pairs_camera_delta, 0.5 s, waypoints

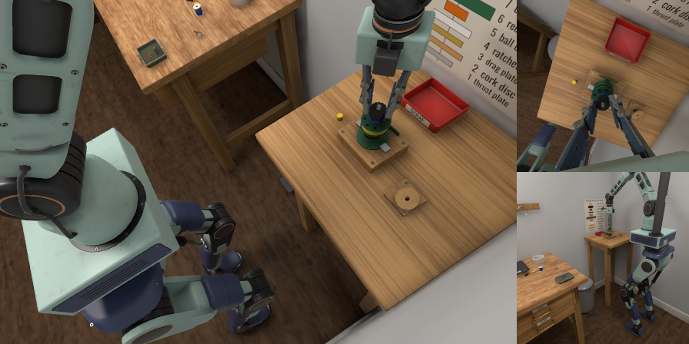R 227 -127 608, 19 45 87, 91 25 -33, 28. Base. Camera 1479, -19 -45 -87

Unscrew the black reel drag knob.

position x=+0 y=+0 z=+1 rotation rx=-12.4 ry=-28.8 rz=-55.5 grip=-12 | base forward=+0 left=+0 turn_left=+0.0
